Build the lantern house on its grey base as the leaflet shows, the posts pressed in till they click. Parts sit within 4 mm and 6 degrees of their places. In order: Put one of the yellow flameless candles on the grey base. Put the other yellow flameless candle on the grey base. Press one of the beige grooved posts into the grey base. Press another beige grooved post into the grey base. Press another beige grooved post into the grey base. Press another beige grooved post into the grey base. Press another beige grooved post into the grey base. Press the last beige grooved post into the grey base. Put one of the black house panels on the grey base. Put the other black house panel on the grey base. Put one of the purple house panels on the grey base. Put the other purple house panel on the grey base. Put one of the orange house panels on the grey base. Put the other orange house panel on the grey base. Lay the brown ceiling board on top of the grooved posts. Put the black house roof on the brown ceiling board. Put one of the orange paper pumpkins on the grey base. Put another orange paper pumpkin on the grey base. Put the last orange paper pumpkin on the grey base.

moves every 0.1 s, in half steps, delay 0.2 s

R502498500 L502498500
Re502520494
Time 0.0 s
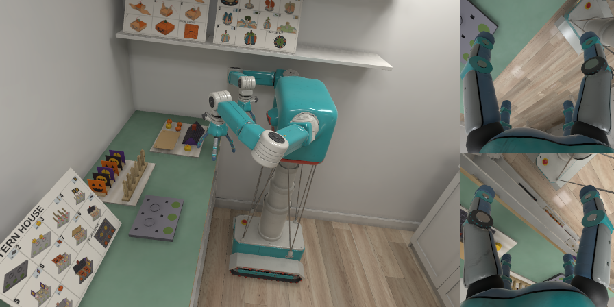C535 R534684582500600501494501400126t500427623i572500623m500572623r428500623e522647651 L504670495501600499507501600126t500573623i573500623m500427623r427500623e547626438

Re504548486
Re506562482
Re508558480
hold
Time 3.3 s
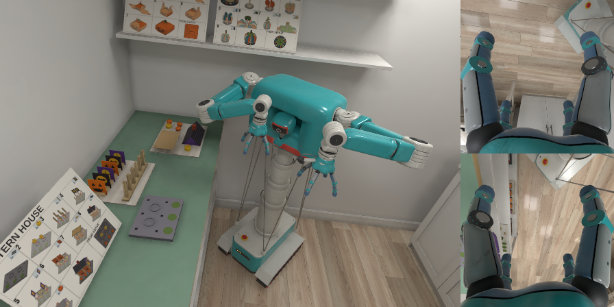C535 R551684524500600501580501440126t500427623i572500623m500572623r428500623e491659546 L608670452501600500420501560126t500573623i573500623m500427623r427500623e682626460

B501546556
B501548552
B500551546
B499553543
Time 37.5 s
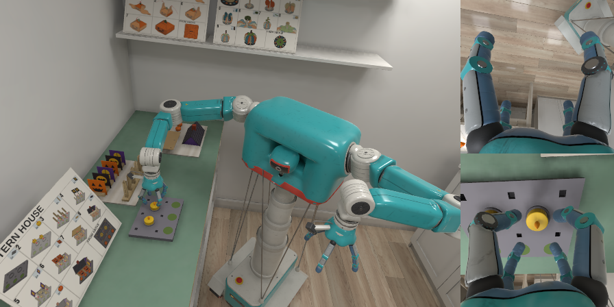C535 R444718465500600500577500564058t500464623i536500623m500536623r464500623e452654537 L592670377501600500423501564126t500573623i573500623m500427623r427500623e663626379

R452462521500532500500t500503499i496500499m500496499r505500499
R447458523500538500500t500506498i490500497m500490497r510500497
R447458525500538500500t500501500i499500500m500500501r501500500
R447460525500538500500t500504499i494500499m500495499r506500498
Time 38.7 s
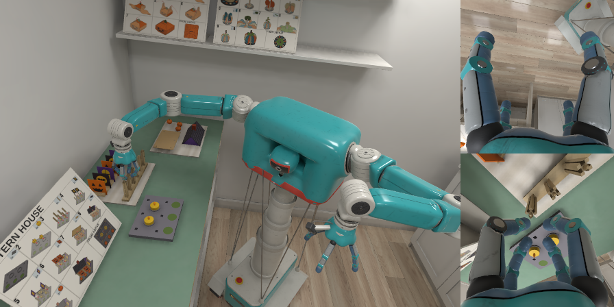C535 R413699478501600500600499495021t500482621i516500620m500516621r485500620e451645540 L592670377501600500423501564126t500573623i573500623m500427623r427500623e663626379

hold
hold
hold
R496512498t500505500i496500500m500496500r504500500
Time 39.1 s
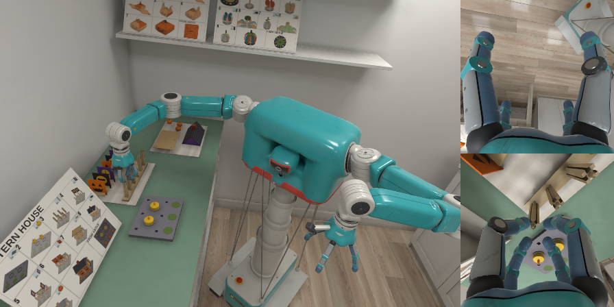C535 R413704478500600500600500494030t500478623i521500623m500521623r479500623e451647540 L592670377501600500423501564126t500573623i573500623m500427623r427500623e663626379

R492528496t500506500m500495500
R494534498t500506500i495500500m500495500r505500500
R498528500t500506500i495500500m500495500r505500500
R502516502t500506500i495500500m500495500r505500500
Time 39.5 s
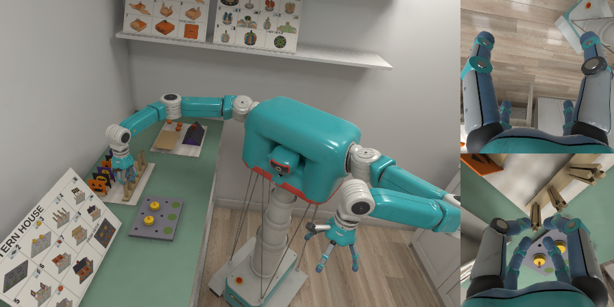C535 R412708478500600500600500494023t500482623i519500623m500519623r481500623e451649538 L592670377501600500423501564126t500573623i573500623m500427623r427500623e663626379

Rt500506500i495500500m500495500r505500500
R500498502t500506500i495500500m500494500r505500500
Ri495500500m500494500r505500500
Rt500500499i495500500m500499499r505500500
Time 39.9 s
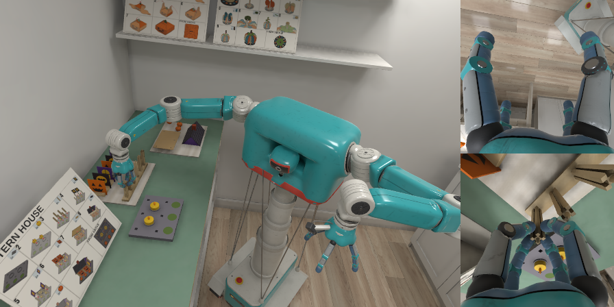C535 R412711478500600500600500494012t500488624i514500623m500514624r486500623e451650538 L592670377501600500423501564126t500573623i573500623m500427623r427500623e663626379

R500496500t500508495i490500495m500488494r510500495
R500484500t500520487i475500482m500472481r525500482
R502468498t500529478i464500466m500462466r536500466
R512456484t500530476i463500463m500460462r538500463
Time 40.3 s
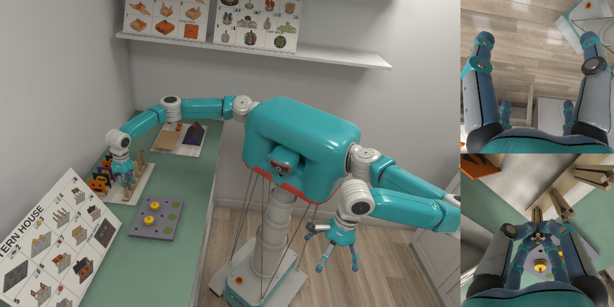C535 R412711478500600500600500494009t500490623i511500624m500512624r489500624e451650538 L592670377501600500423501564126t500573623i573500623m500427623r427500623e663626379

R523454465i463500464m500461462r537500464
R535466439500498500500m500461463
R544482419i464500465
R550490409
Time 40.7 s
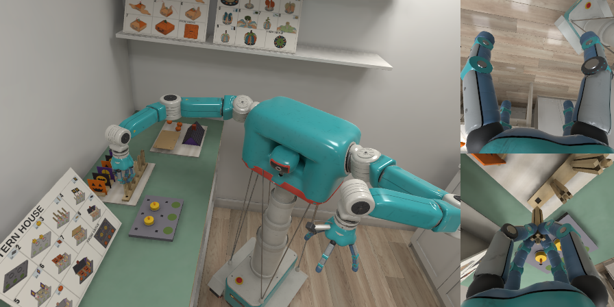C535 R415702472500600500600500494007t500491623i510500622m500511623r490500623e451647533 L592670377501600500423501564126t500573623i573500623m500427623r427500623e663626379

R550488407
R550488409
R550492411
R546502419
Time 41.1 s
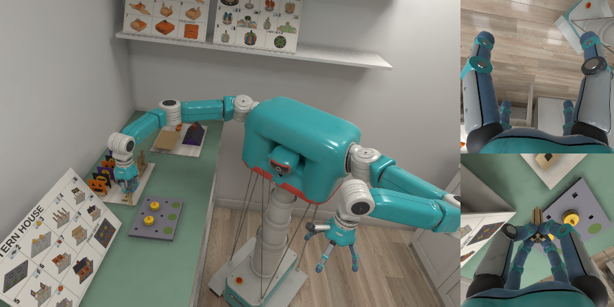C535 R425700453500600500600500495007t500491623i510500622m500511623r490500623e454647517 L592670377501600500423501564126t500573623i573500623m500427623r427500623e663626379

R538514431
R523526461
R508532488
R500522502
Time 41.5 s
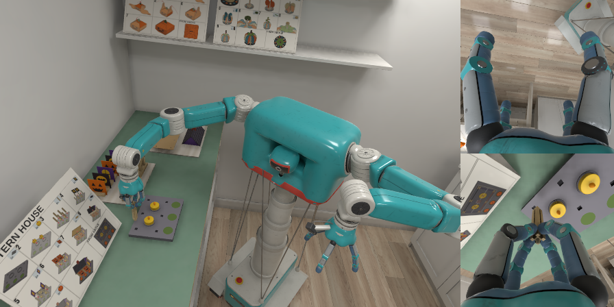C535 R434703436500600500600500495007t500491623i510500622m500511623r490500623e460649504 L592670377501600500423501564126t500573623i573500623m500427623r427500623e663626379

hold
hold
hold
R496506500498498498500
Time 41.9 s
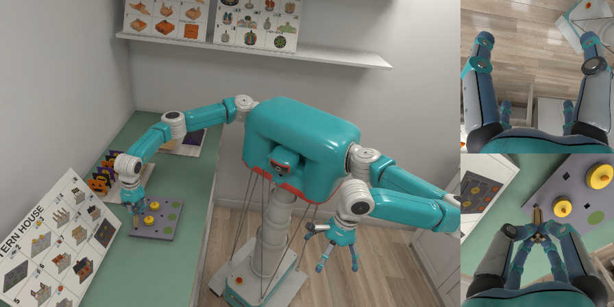C535 R434707436500600500600500495007t500491623i510500622m500511623r490500623e460651504 L592670377501600500423501564126t500573623i573500623m500427623r427500623e663626379

R492514500498498496500
R494514500500500496500
R498510500
R502508502
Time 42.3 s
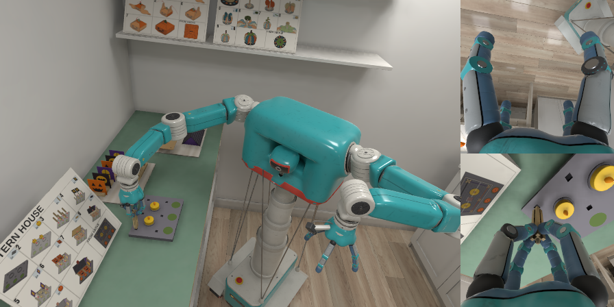C535 R433709436502600500600498495007t500491623i510500622m500511623r490500623e461652502 L592670377501600500423501564126t500573623i573500623m500427623r427500623e663626379

R502508502
R500510502
R500512502
hold
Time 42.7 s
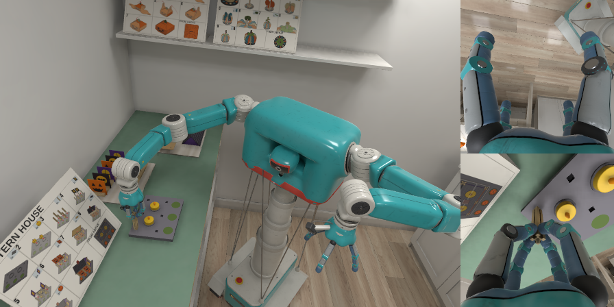C535 R433712436502600500600498495007t500491623i510500622m500511623r490500623e461653502 L592670377501600500423501564126t500573623i573500623m500427623r427500623e663626379

R502506502
hold
hold
R500512502
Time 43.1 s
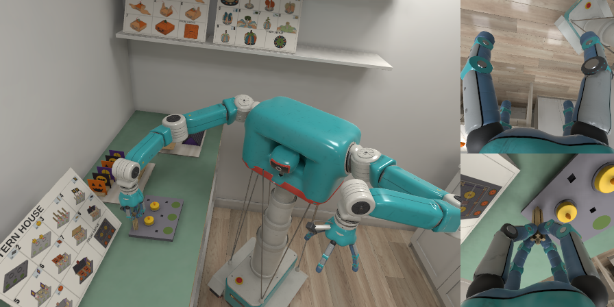C535 R433712436502600499600498495007t500491623i510500622m500511623r490500622e461653502 L592670377501600500423501564126t500573623i573500623m500427623r427500623e663626379

R500516502
R500520504
R502524504
R502524504
hold
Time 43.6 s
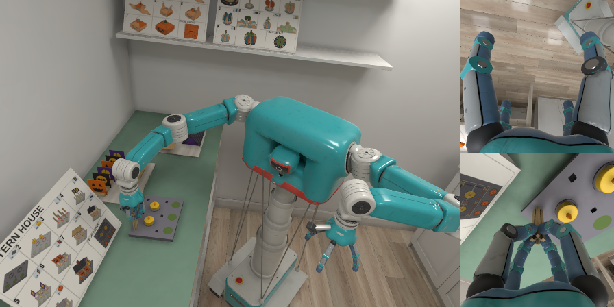C535 R432712436502600499600498495007t500491623i510500622m500511623r490500622e461654502 L592670377501600500423501564126t500573623i573500623m500427623r427500623e663626379

hold
R500514504t500516490i478500485m500477485r522500485
R500504504t500499500i499500500m500499500r501500500
R500504502t500499500i501500500m500501500r499500500
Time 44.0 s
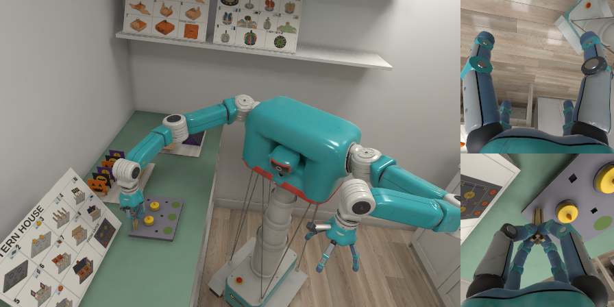C535 R433712436502600499600498495007t500491623i510500622m500511623r490500622e461653502 L592670377501600500423501564126t500573623i573500623m500427623r427500623e663626379

R502502502t500498500i502500500m500502500r498500500
R502484502t500497499i503500499m500503499r497500499
R500464506t500492500i507500500m500507500r492500500
R493446524t500489500i510500500m500509500r489500500
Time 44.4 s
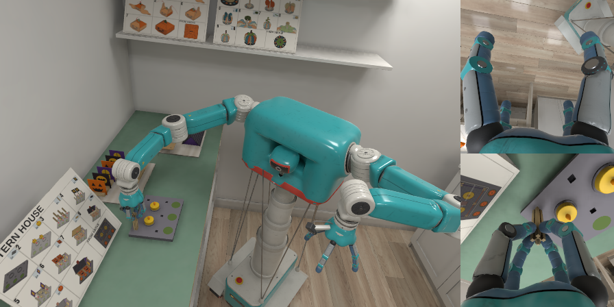C535 R433712436502600500600498495013t500488623i513500623m500514623r486500623e461653502 L592670377501600500423501564126t500573623i573500623m500427623r427500623e663626379

R483446546i508500500m500507500r492500500
R474460571t500496500i504500500r496500500
R470478587500500502500i502500501
R466486595
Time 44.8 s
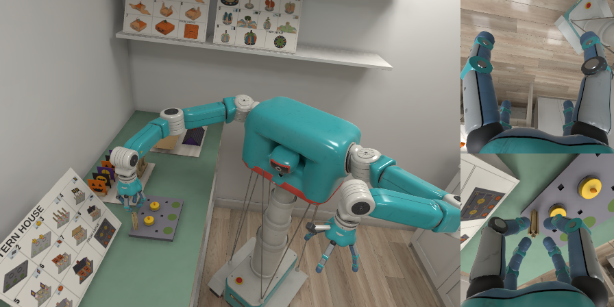C535 R429702445502600500600498495031t500477623i522500622m500522623r478500623e456648512 L592670377501600500423501564126t500573623i573500623m500427623r427500623e663626379

R464486597
R466486595
R466486593500502500500
R466486595
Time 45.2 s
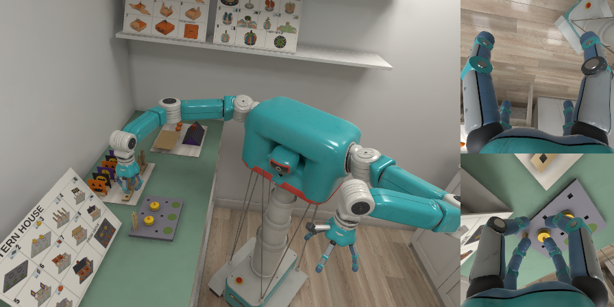C535 R422700465501600500600499495032t500477623i523500623m500523623r478500623e451646531 L592670377501600500423501564126t500573623i573500623m500427623r427500623e663626379

R466488593500500502500
R470500585
R476514571
R485526538
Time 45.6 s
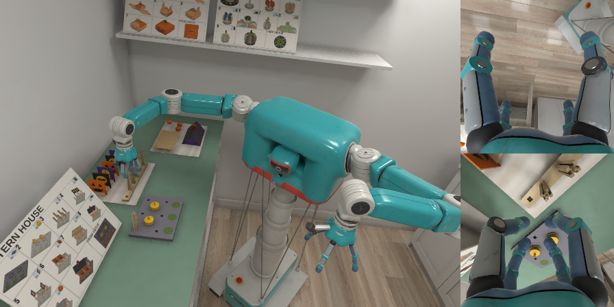C535 R414698484500600499600500494032t500477623i523500623m500523623r478500623e451643547 L592670377501600500423501564126t500573623i573500623m500427623r427500623e663626379

R494530514
R500520502
R502506500
hold
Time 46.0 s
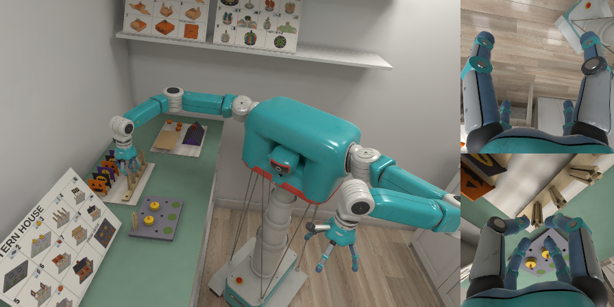C535 R412704489500600500600500495032t500477623i523500623m500523623r478500623e451645550 L592670377501600500423501564126t500573623i573500623m500427623r427500623e663626379

hold
R502512500t500504500i495500500m500496500r503500501
R502528502t500505500r504500501
R502532502t500505500i494500500m500495500r504500500
R500526502t500505500i494500500m500495500r506500500
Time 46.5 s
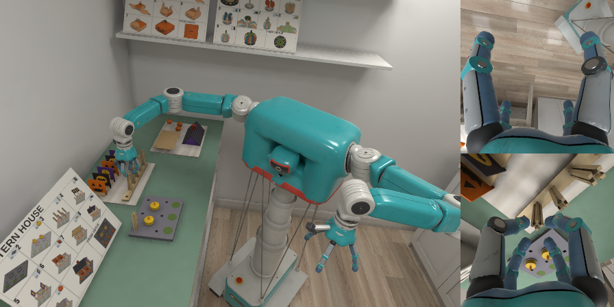C535 R413706489500600500600500495029t500479623i521500623m500521623r479500623e452646550 L592670377501600500423501564126t500573623i573500623m500427623r427500623e663626379

R500514500t500505500i494500500m500495500r506500500
Rt500505500i494500500m500495500r505500500
Rt500505500i494500500m500495500r506500500
R502496502t500505500i494500500m500495500r506500500
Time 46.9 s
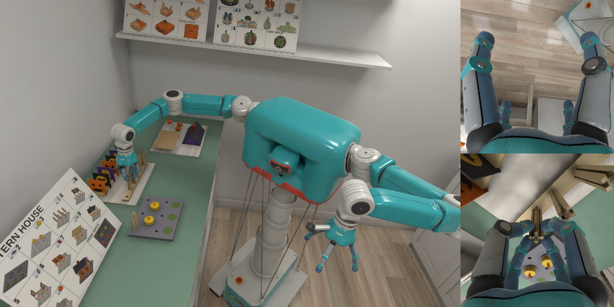C535 R412711489500600500600500495017t500486623i514500624m500516623r485500624e452648550 L592670377501600500423501564126t500573623i573500623m500427623r427500623e663626379

Ri497500499m500495500r504500499
Rt500511493i482500489m500483490r517500489
Rt500521484i468500474m500469476r531500475
R500496502t500528476i460500460m500462462r539500462
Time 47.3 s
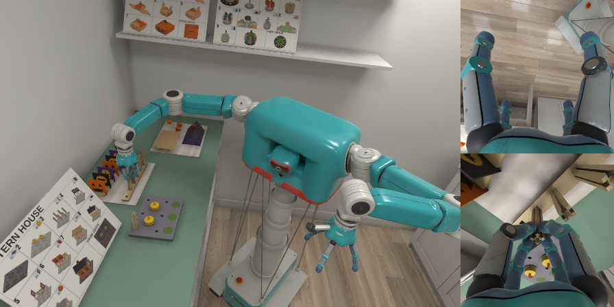C535 R413711489500600500600500494011t500489624i512500624m500513624r487500624e452648550 L592670377501600500423501564126t500573623i573500623m500427623r427500623e663626379

R500482502i461500461m500463464r538500464
R502466498i462500462m500464465r537500465
R514454484t500527478
R529452465
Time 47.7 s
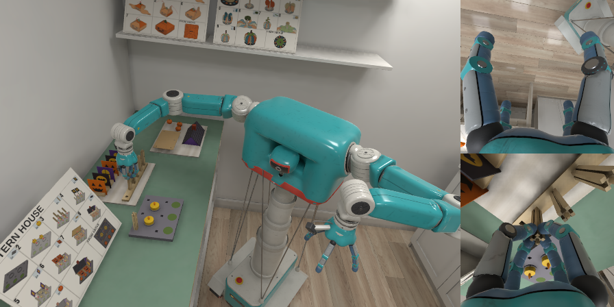C535 R412709489500600500600500494007t500490622i510500623m500511622r490500622e452647550 L592670377501600500423501564126t500573623i573500623m500427623r427500623e663626379

R545462441
R558476425
R564482416
R566482416
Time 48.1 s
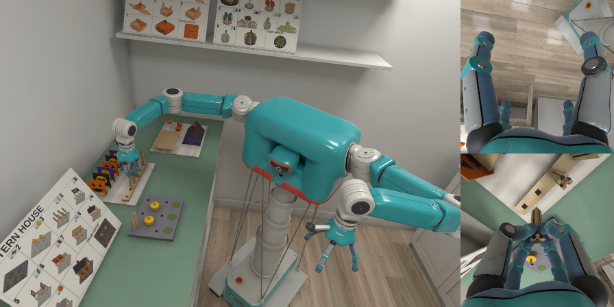C535 R419701480500600499600500494007t500490622i510500623m500511622r490500622e451645544 L592670377501600500423501564126t500573623i573500623m500427623r427500623e663626379

R564482418
R564482416
R564482416
R564484416
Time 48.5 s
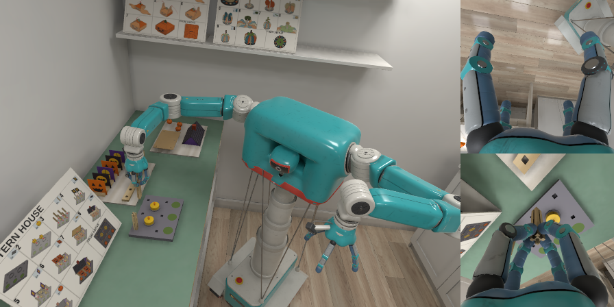C535 R433698462500600500600500494007t500490622i510500623m500511622r490500622e451646530 L592670377501600500423501564126t500573623i573500623m500427623r427500623e663626379

R564484416
R562490420500498500500
R550520435
R537550453
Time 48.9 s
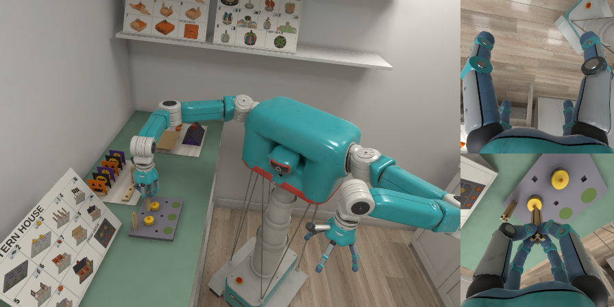C535 R447695443500600500600500495007t500490622i510500623m500511622r490500622e455646513 L592670377501600500423501564126t500573623i573500623m500427623r427500623e663626379

R519556478
R506542494
R502522502
hold
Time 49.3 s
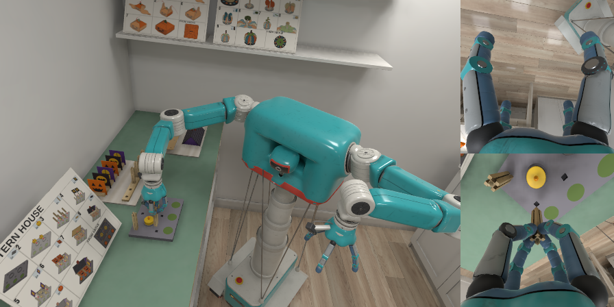C535 R453704435500600500600500495007t500490622i510500623m500511622r490500622e458651507 L592670377501600500423501564126t500573623i573500623m500427623r427500623e663626379

hold
hold
R498508500502500498500
R498520500504502496500
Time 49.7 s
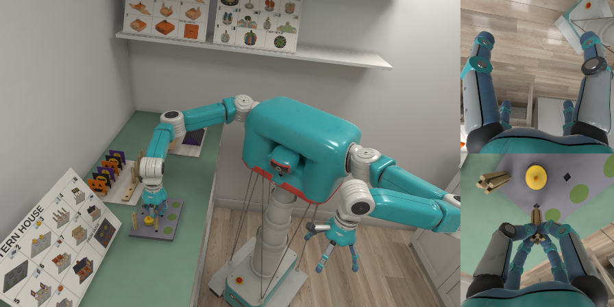C535 R453706435500600500600500495007t500490622i510500623m500511622r490500622e458652507 L592670377501600500423501564126t500573623i573500623m500427623r427500623e663626379

R500520500
R500512500502500500500
R502510502
R502510502
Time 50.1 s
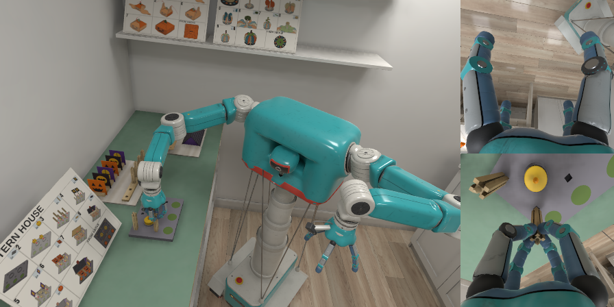C535 R453711434502600502600498495007t500490622i510500623m500511622r490500622e459654506 L592670377501600500423501564126t500573623i573500623m500427623r427500623e663626379

R500512502i462499462m501464465r536499466
R500514502
R500520502
R500526502
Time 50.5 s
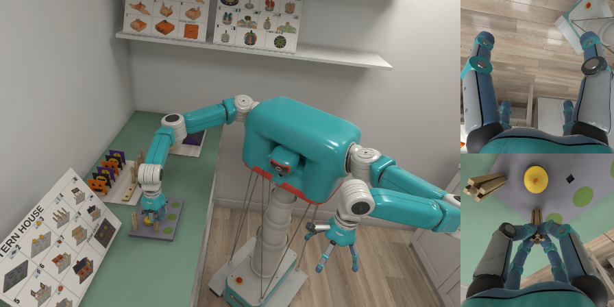C535 R453712434501600502600499495007t500490622i510500623m500511622r490500622e460655505 L592670377501600500423501564126t500573623i573500623m500427623r427500623e663626379

hold
Ri462500463m500464466r537500465
hold
hold
R500514502t500515491i477500485m500478486r522500486
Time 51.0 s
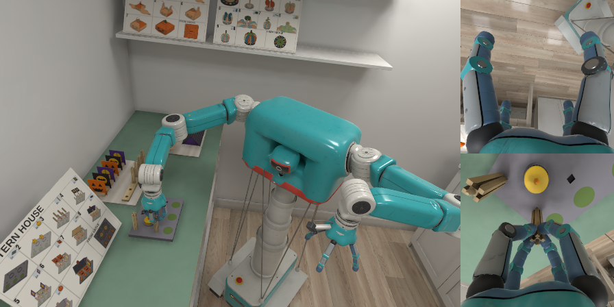C535 R453713434501600502600499495007t500490622i510500623m500510622r490500622e460655505 L592670377501600500423501564126t500573623i573500623m500427623r427500623e663626379

R500504502t500501500i499500500m500499500r501500500
R500504502t500499500i501500500m500501500r499500500
R502502502t500497500i502500500m500502500r498500500
R502482502t500497499i503500499m500502499r497500499
R498458506t500492500i509500499m500508500r492500500
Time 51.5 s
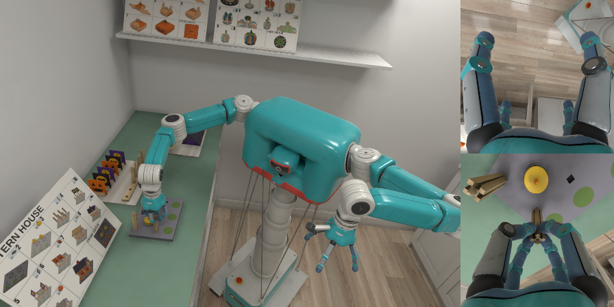C535 R453713435501600502600499495012t500488623i513500624m500513623r487500623e460655505 L592670377501600500423501564126t500573623i573500623m500427623r427500623e663626379

R485444528t500490500i510500499m500509500r490500500
R469450557498500500500t500493501i508500501m500507501r492500501
R454466579i504500501m500504501r496500501
R448482591
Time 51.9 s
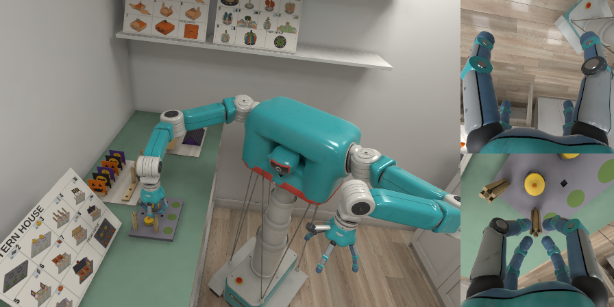C535 R449704440501600502600499495029t500478623i521500623m500521622r479500623e456650512 L592670377501600500423501564126t500573623i573500623m500427623r427500623e663626379

R446488593500500500500
R444488595m500501500
R444486595500500502500
R444488595
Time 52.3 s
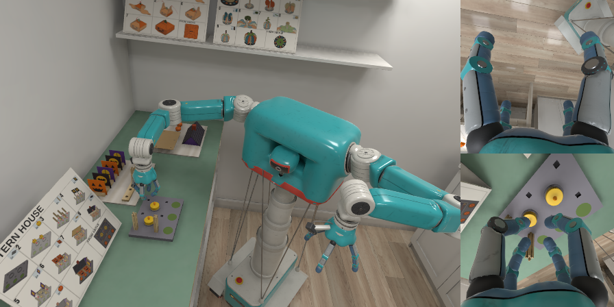C535 R438701460501600501600499494031t500478623i522500623m500522623r478500623e451647530 L592670377501600500423501564126t500573623i573500623m500427623r427500623e663626379

R444488595
R446488595498500500500
R444488595
R446490593
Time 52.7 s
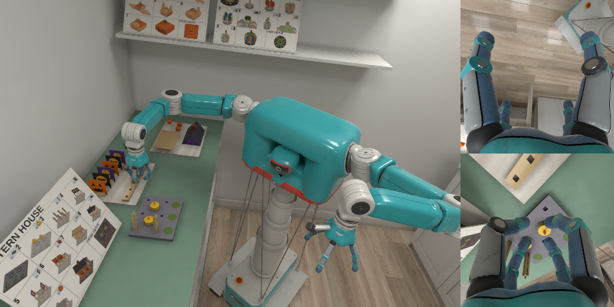C535 R425699480500600501600500494032t500478623i522500623m500523623r478500623e451644548 L592670377501600500423501564126t500573623i573500623m500427623r427500623e663626379

R448498587
R456510577
R473526547
R490534516
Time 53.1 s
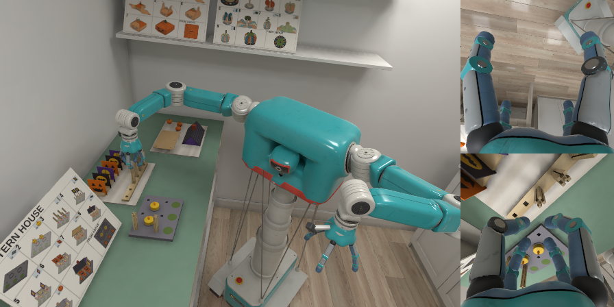C535 R414699499501600500600499494032t500478623i522500623m500523623r478500623e453641559 L592670377501600500423501564126t500573623i573500623m500427623r427500623e663626379

R500524502
hold
hold
hold
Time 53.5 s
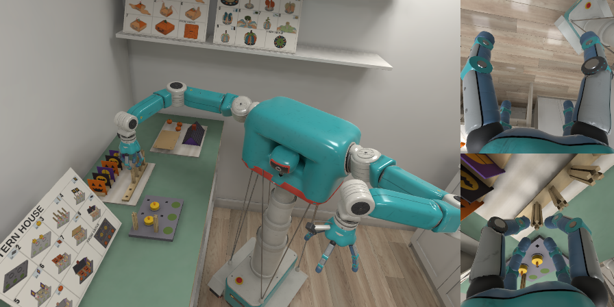C535 R413704501501600500600499494032t500478623i522500623m500523623r478500623e453642560 L592670377501600500423501564126t500573623i573500623m500427623r427500623e663626379

R500512500t500505500i495500500m500495500r505500500
R500528500
R502532502t500505500i494500500m500495500r505500500
R502526502t500505500i494500500m500495500r506500500
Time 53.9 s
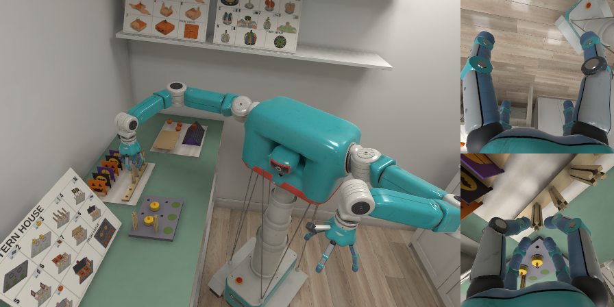C535 R413707501501600501600499494025t500481623i520500623m500520623r480500623e453644560 L592670377501600500423501564126t500573623i573500623m500427623r427500623e663626379

R502514500498500502500t500505500i494500500m500495500r506500500
Rt500505500i494500500m500495500r506500500
R500496502t500505500i494500500m500495500r506500500
Rt500505500i494500500m500494500r506500500
